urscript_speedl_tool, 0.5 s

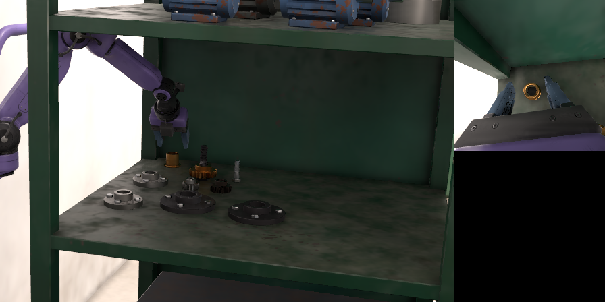R -127 464 2041, 9 77 63, 99 0 -14, 62. Camera 1514, 1 23 97, 100 -5 0

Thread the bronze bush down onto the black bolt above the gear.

speedl(in_tool([-0.052, 0.000, 0.059, 0.00, 0.00, 0.00]), a=5)
rq_move(86)
